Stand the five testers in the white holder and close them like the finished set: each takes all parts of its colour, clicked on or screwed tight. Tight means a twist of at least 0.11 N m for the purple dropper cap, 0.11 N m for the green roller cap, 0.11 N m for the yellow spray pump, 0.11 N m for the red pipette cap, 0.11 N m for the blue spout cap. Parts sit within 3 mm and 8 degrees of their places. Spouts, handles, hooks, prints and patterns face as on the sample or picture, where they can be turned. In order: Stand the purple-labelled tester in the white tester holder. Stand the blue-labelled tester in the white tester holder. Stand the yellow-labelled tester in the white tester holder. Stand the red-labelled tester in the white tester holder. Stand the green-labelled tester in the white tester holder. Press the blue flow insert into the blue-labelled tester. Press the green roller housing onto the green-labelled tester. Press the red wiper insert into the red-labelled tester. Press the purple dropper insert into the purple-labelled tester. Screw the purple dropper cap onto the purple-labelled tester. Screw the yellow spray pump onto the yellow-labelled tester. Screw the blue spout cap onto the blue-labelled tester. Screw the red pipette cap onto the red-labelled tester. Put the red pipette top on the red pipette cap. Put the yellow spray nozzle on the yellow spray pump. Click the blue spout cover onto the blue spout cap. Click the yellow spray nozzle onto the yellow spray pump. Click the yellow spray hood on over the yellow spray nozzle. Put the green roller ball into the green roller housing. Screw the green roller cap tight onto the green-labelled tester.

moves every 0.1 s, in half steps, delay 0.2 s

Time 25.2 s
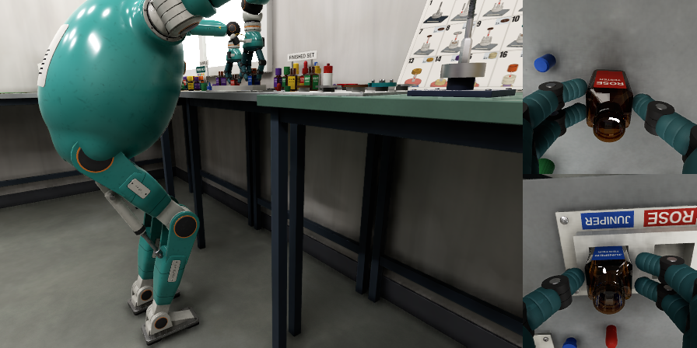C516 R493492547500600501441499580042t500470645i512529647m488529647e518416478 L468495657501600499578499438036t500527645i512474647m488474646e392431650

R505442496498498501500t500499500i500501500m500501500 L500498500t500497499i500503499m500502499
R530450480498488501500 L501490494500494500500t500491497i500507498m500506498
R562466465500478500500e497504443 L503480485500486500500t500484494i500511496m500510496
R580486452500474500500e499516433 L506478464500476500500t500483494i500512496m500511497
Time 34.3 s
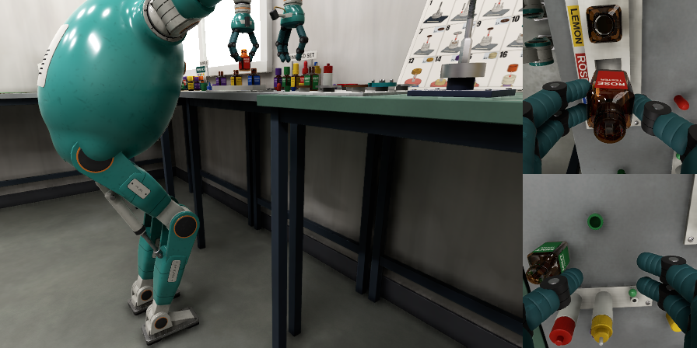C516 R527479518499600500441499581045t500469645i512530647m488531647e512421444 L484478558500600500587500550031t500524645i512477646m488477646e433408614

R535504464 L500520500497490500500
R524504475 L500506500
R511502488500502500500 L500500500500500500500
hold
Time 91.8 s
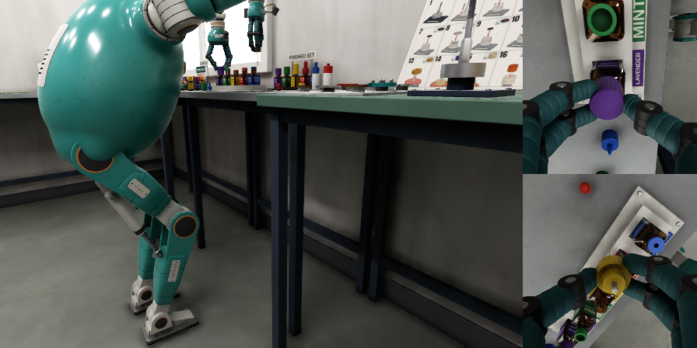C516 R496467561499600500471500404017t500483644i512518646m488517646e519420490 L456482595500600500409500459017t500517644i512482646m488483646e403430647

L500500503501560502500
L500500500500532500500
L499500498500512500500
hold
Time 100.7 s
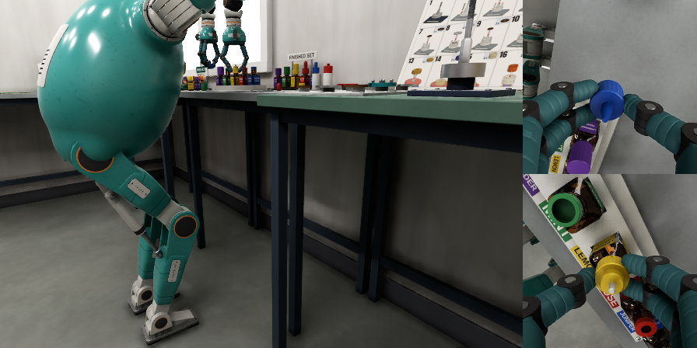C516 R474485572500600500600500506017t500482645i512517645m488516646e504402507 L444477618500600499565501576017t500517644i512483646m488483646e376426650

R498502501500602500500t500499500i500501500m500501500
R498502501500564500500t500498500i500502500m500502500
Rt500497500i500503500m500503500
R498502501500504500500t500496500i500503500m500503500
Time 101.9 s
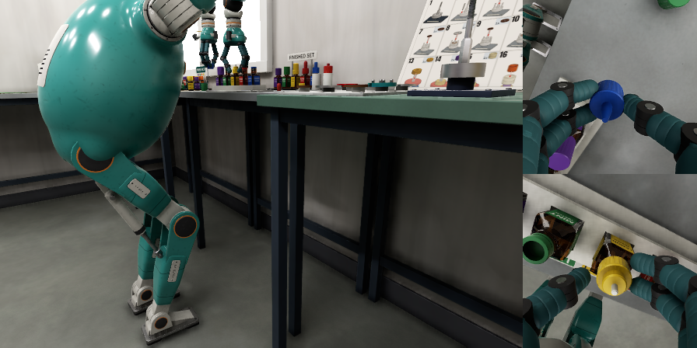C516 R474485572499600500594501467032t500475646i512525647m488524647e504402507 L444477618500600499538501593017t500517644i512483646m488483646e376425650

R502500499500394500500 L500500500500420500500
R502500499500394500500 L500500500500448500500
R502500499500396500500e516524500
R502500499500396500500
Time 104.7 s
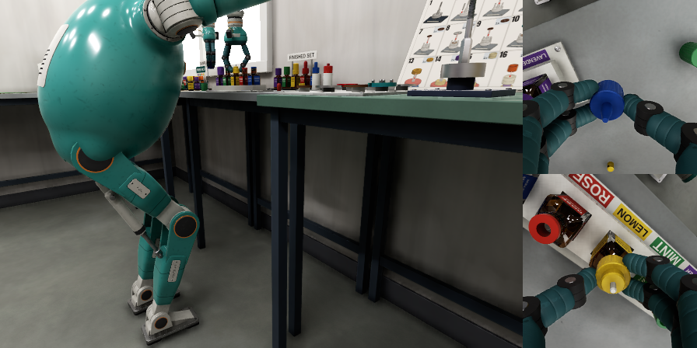C516 R475485572499600500404499529017t500483645i512518646m488517646e516425508 L444477618500600500477500597017t500517644i512483646m488483646e376424650

R499500498500602500500
R499500498500602500500e492478496
R497500500500602500500
R497500500500602500500
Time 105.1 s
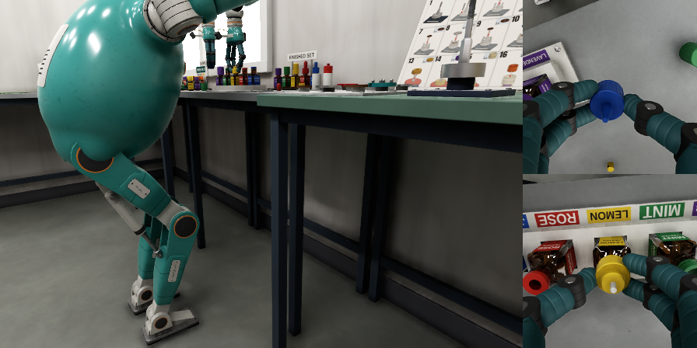C516 R475485571499600500451499587017t500483645i512518646m488517646e515421507 L444477618500600499477500597017t500517644i512483646m488483646e376424650

R497500500498600501500e489476499
R497500500500600500500
R498500501500602500500
R498500501500602500500e487476497
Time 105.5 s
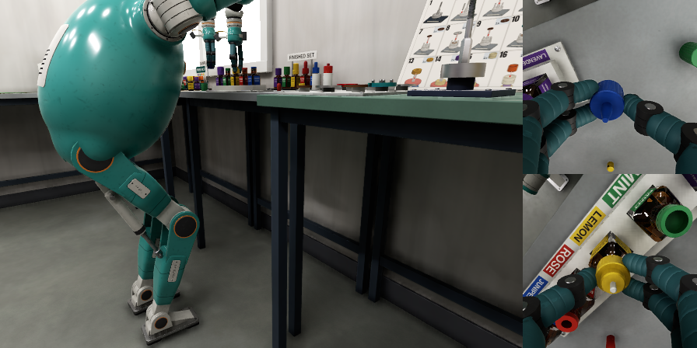C516 R475485571499600500524500597017t500483645i512518646m488517646e513416507 L444477618500600500477500597017t500517644i512483646m488483646e376424650

R498500501500602500500
R497500503500602500500e484474500
R497502503500600500500
R500502503500600500500e482472500
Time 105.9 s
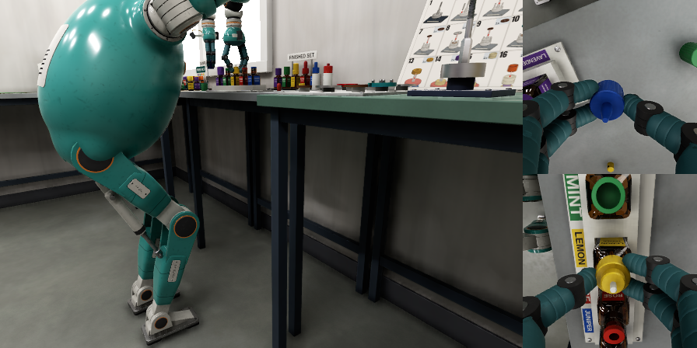C516 R474485572499600500585500553017t500483645i512518646m488517646e510411507 L444477618500600499477500597017t500517644i512483646m488483646e376424650

R500500503500600500500t500530484i500474488m500476489
R500502503500584500500t500533481i500471486m500473487
R500502503500562500500
R498500501500536500500i500473487
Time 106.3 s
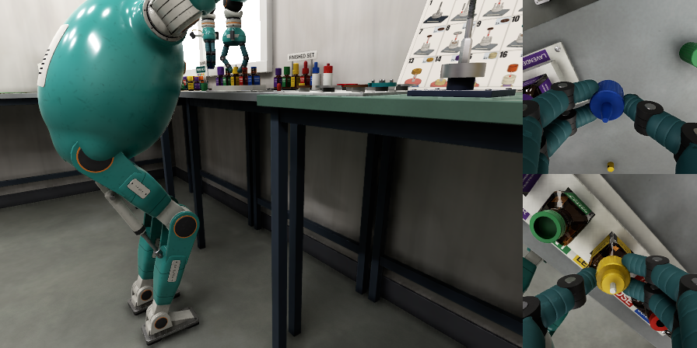C516 R474485572500600500598500482017t500483645i512517646m488518646e506405507 L444477618500600500477500597017t500517644i512483646m488483646e376424650

hold
hold
Rt500527486i500478491m500477490
R500498500t500511496i500491497m500491497
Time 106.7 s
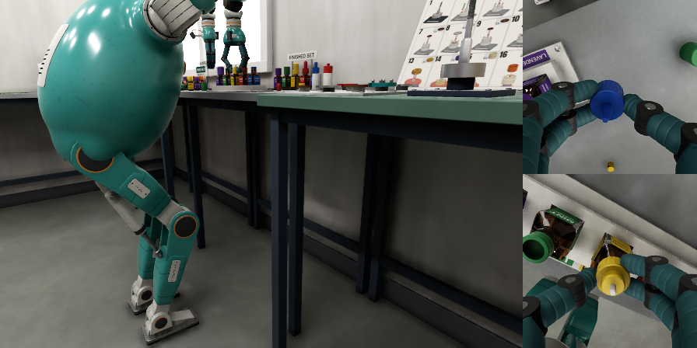C516 R474485572500600500592500461018t500483645i512517646m488518646e505403507 L444477618500600500477500597017t500517644i512483646m488483646e376424650

Rt500499500i500501500m500501500
Rt500498500i500502500m500501500
Rt500497500i500503500m500502500
Rt500496500i500504500m500503500
hold
R500498500
R500484500
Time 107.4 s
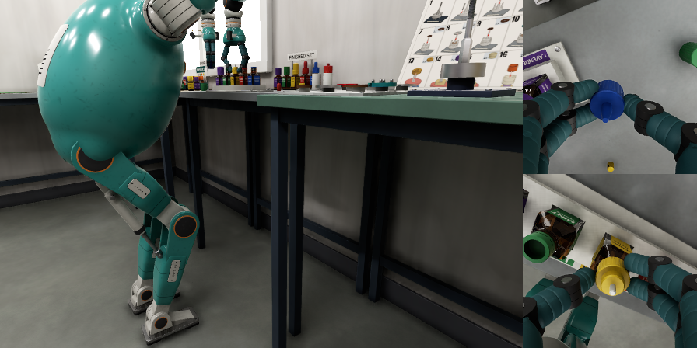C516 R474485572500600500592501461024t500479645i512520646m488521647e505403507 L444477618500600500477500597017t500517644i512483646m488483646e376424650

R502468499t500498500i500502500m500501500 L502498499
R508454494500494500500m500501500e495482478 L508492488
R521450485500488500500e509496470 L516486476
R548464470500478500500t500499500i500501500m500501500e533518452 L528484459e545480491
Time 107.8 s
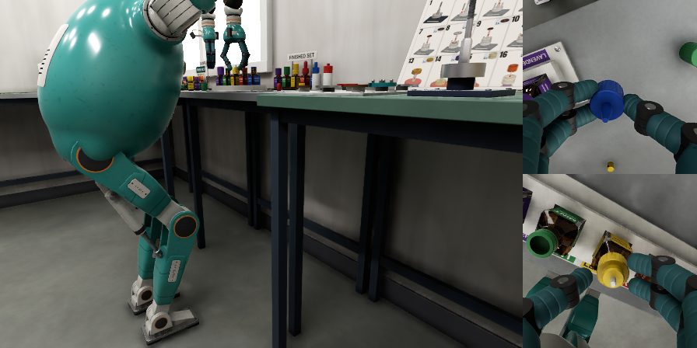C516 R474481572499600500592501461029t500477645i512523647m488523647e504402506 L444477618500600499477500597017t500517644i512483646m488483646e376424649

R572484456500468500500 L540486441t500470485m500530484
R583494447500464500500 L551490427
R582496445500464500500 L556492417
R582498445500466500500 L559494415
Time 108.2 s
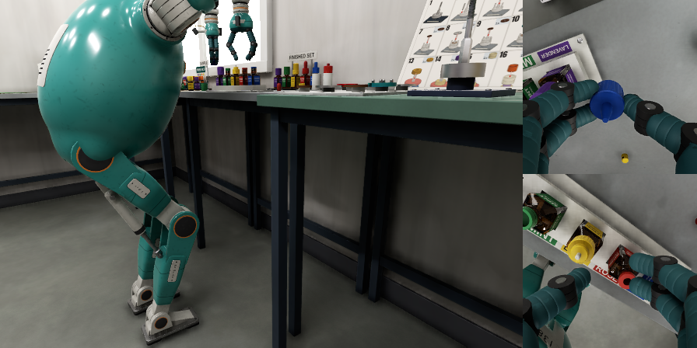C516 R484473566499600501597501476032t500475645i512524647m488524647e510404496 L450474609500600500477500597017t500518644i512483646m488483646e385421648

R582500445499466498500 L559496415e591480459
R583502447499464498500e512522436 L559498415e587480451
R582502448500464500500e507518440 L556498414
R580502447500464500500 L556500414
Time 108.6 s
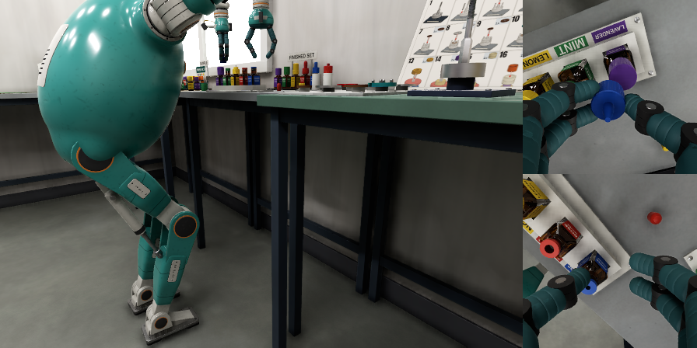C516 R502473554500600501600500502032t500475645i512524647m488524647e516411480 L462472591499600500477500597017t500518645i512484645m488484646e406417641

R582502445499464498500 L559502415
R583504447499464498500 L559504415
R582504448500464500500 L558504416
R580506447500464500500 L553506420499500498500
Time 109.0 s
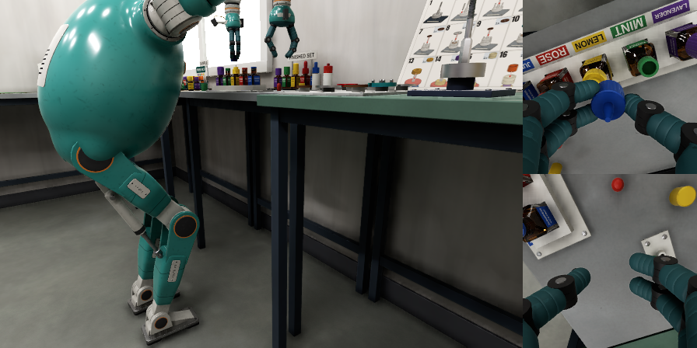C516 R521474542500600500596500529032t500475645i512524647m488524647e517416467 L475473572499600500477500597017t500518645i512484645m488484646e425414628

R580506449500464500500 L549508428
R574508452499464498500e498512476 L543510439
R568508457500464497500e498508481 L534512451
R557506463502464499500e499508486 L523514465
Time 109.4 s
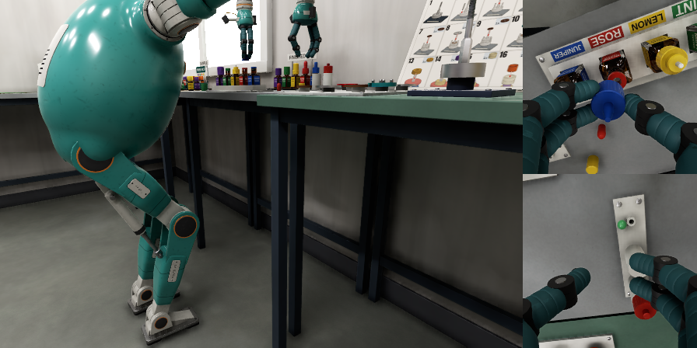C516 R539475531499600500584501554032t500475645i512524647m488524647e518421459 L487474554499600500477500597017t500518645i512484645m488484646e439415612

R547508469500464500500 L515514477
R535508479499464498500 L507508489
R523506487499468498500
R511504494500480500500
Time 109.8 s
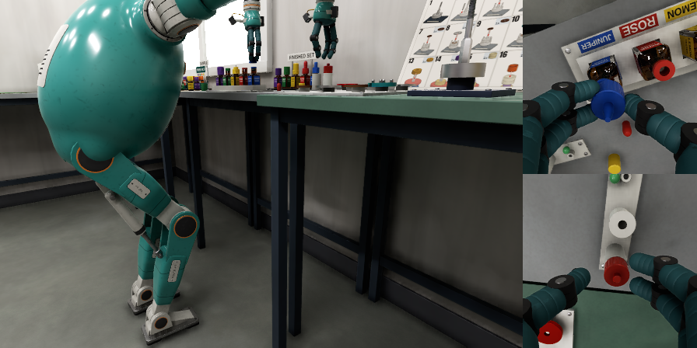C516 R552476522500600501567500574032t500475645i512524647m488524647e518423455 L493477546500600500477500597017t500518645i512484645m488484646e444417604

hold
hold
hold
R500510500 L500506500
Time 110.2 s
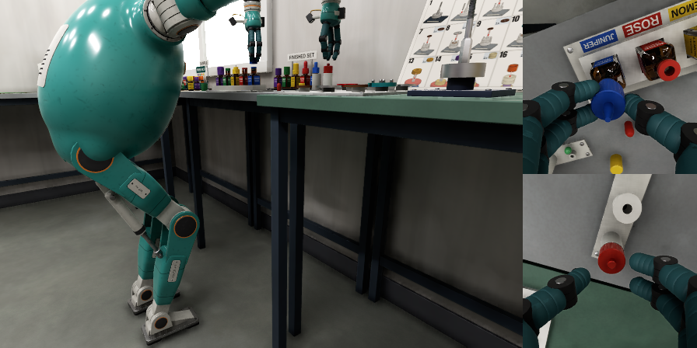C516 R555477520500600500554500584032t500475645i512524647m488524647e518424455 L493477546500600500477500597017t500518645i512484645m488484646e445417603

R499520498 L502512499
R499528498 L500516497
R500532500 L500516500t500469484m500528486
R500528500 L500516500
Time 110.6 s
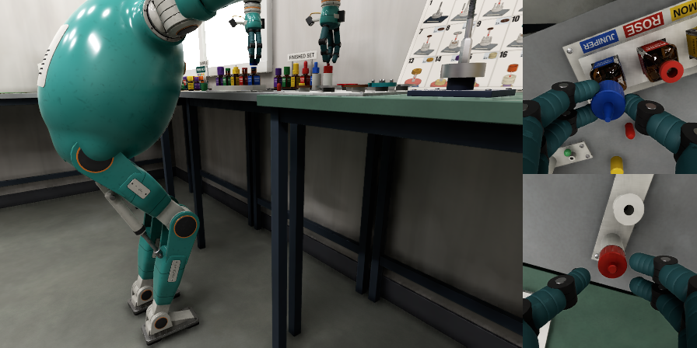C516 R555480520500600500555500584032t500475645i512524647m488524647e518425455 L493479546500600500477500597017t500518645i512484645m488484646e445418604

R500520500t500503500i500496500m500495500 L500516500
R500512500t500504500i500495500m500494500 L500516500
R501506502i500495500 L500512500
Rt500504501i500495500m500494500 L500506500
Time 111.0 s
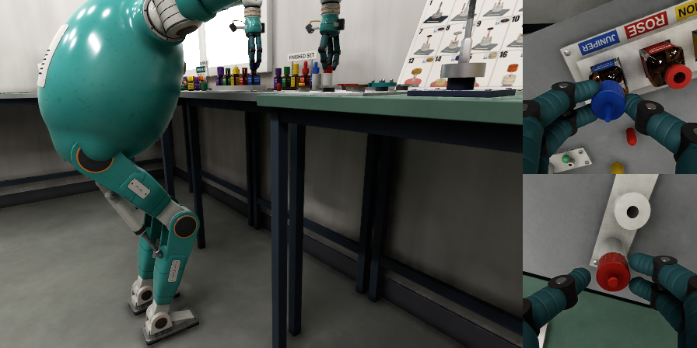C516 R555486520500600500555500584029t500476645i512523647m488523647e519427454 L493482546500600500477500597017t500518645i512484645m488484646e445419604

R500500500t500504501i500495500m500494500
Rt500499500i500495500m500494500
Rt500507497i500495498m500494498
R500500500t500521490i500485494m500485493 L500502500500506500500
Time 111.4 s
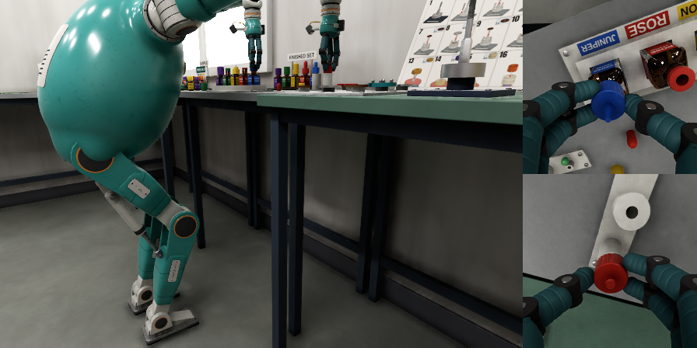C516 R555486520500600500555500584022t500479646i512518647m488518647e519427454 L493483546500600500477500597017t500518645i512484645m488484646e446420604

R500488500t500533482i500476489m500476488 L500502500500546500500
R500470500t500535480i500474487m500474486 L501502502500588500500
R500454500i500473487m500474487 L501502502500606500500
R497446500500498500500t500533482e494478505 L500502500500610500500
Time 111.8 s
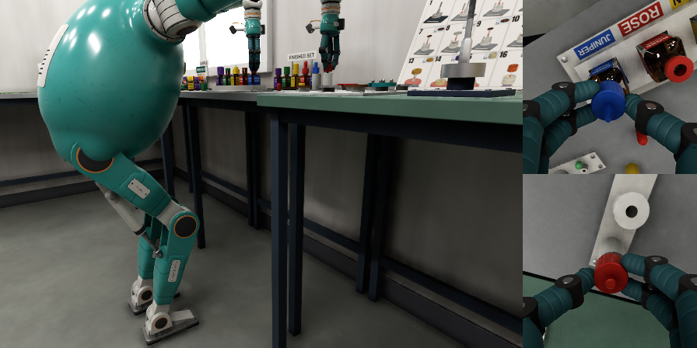C516 R555484520500600500555500584017t500481644i512517646m488515646e519427454 L493483546500600500500500600017t500518645i512484645m488484646e446421604

R491444505500492500500 L500502500500610500500
R482446510500486500500 L500502500502610499500
R472456516497478500500 L501502502502610499500
R463468521497472500500 L501502502500610500500
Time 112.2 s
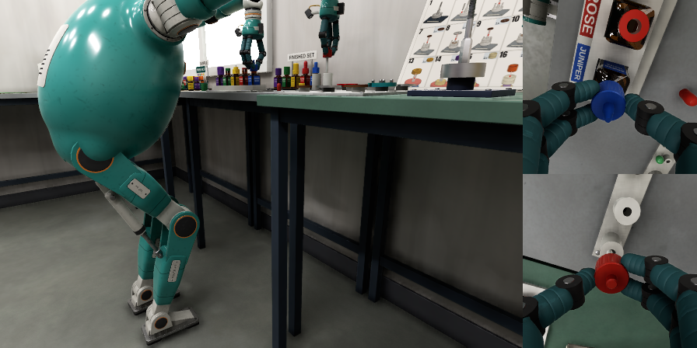C516 R554473521500600501551499586017t500482644i512517646m488515646e517423455 L493483545500600499573501568017t500518645i512484645m488484646e447426606

R464478522500468500500 L500502500500608500500
R470484520501468502500 L500502500500608500500
R477490513501468502500 L502502499502610499500
R484494508500470500500 L500502500502610499500
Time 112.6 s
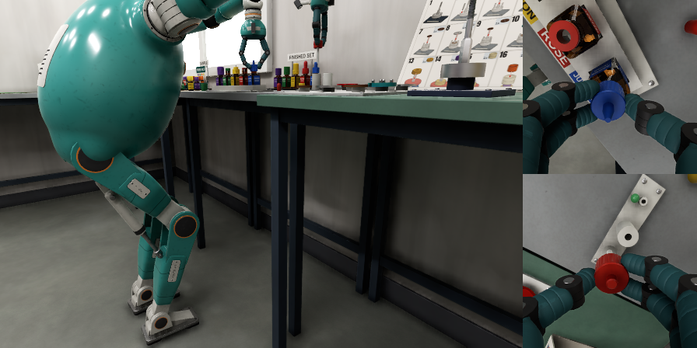C516 R546466525500600500532500595017t500482644i512517646m488515646e517420457 L493484545500600499600500493017t500518645i512484645m488484646e449430606

R491496505500482500500 L500502500500610500500
L501502502500610500500e503508500
L501502502500610500500
R500500500500500500500 L500502500500610500500
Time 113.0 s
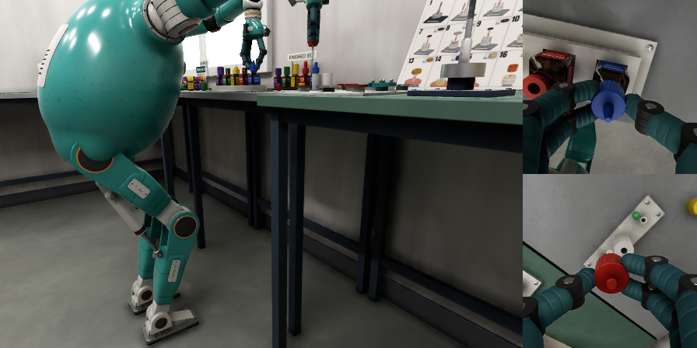C516 R543465527500600500515500599017t500482644i512517646m488515646e517420457 L493484545499600499562500422017t500518645i512484645m488484646e450434606

L500502500500610500500
L500502503500610500500
L500502503500610500500
L500502500500610500500
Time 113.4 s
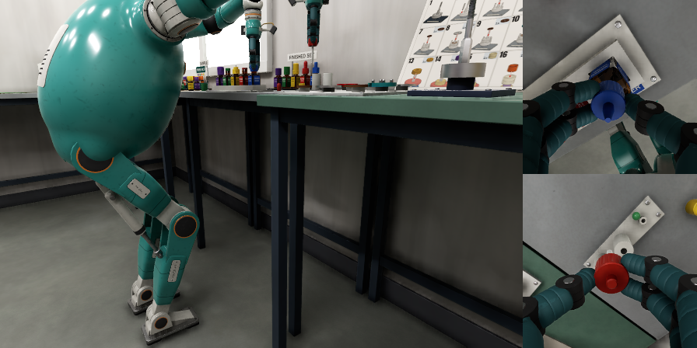C516 R543465527500600500515500599017t500482644i512517646m488515646e517420457 L493484545499600500484500401017t500518645i512484645m488484646e450436606

L500502500500610500500
L500502503499610498500
L500502503500610500500e495486504
L500502503500610500500
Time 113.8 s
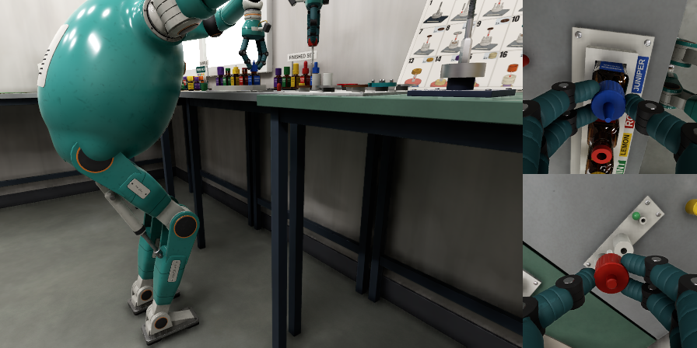C516 R543465527500600500515500599017t500482644i512517646m488515646e517420457 L493484545499600500417499445017t500518645i512484645m488484646e451439606

L500502500500610500500
L500502500500610500500t500475489i500520491m500522491
L501502502500610500500t500491497i500507498m500508498
R500500500t500532482i500472486 L501502502500602500500t500501500i500499500m500499500
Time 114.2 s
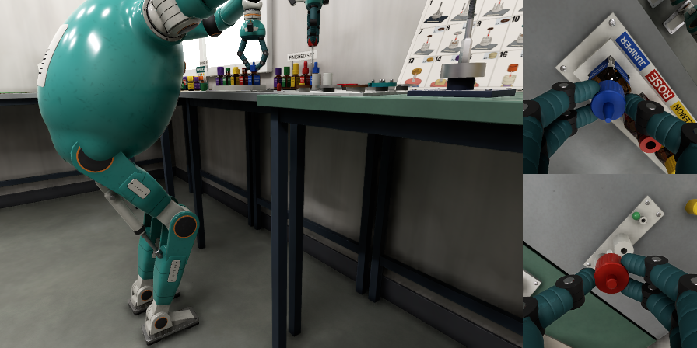C516 R543465527500600500515500599017t500482644i512517646m488515646e517420457 L493484545500600500403500524017t500518645i512484645m488484646e450438606

L500502503500564500500t500502500i500498500m500498500
Lt500503500i500497500m500497500
Lt500503500i500497500m500497500
hold
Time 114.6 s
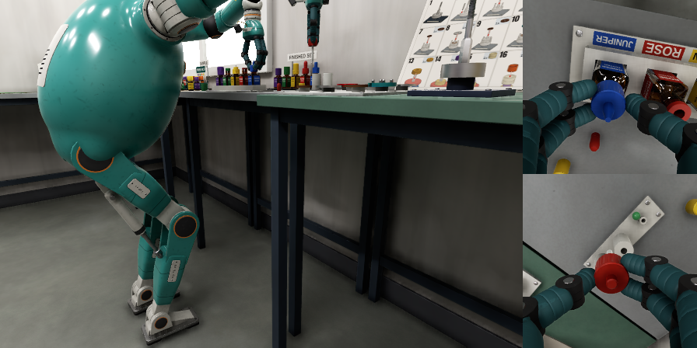C516 R543465527500600500515500599017t500482644i512517646m488515646e517420457 L493484546500600499433500574022t500521645i512481646m488482646e451440606

R500500500500492500500 L500500500500492500500t500501500
R500500500500458500500 L499500498500456500500
R500500500500420500500e501502502 L499498498500418500500e497484500
R500500500500402500500 L499498498500400500500
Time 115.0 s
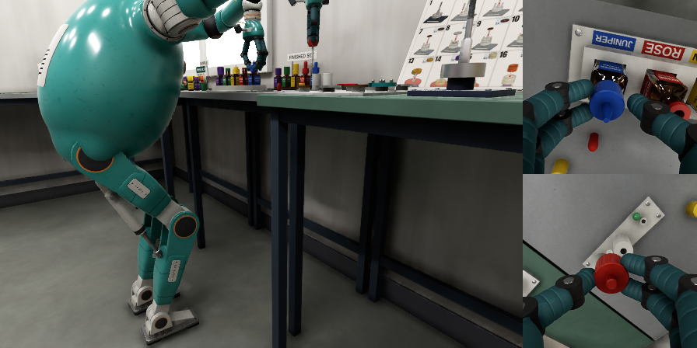C516 R543465527500600500508500600017t500482644i512517646m488515646e517420457 L493484546500600500428500570027t500523645i512479646m488479646e451440607

R500500500500398500500 L499500498500396500500m500499500
R500502500500398500500e501502502 L499500498500396500500
R500500500500400500500 L499500498500396500500
R500498500500400500500 L499500496500396500500
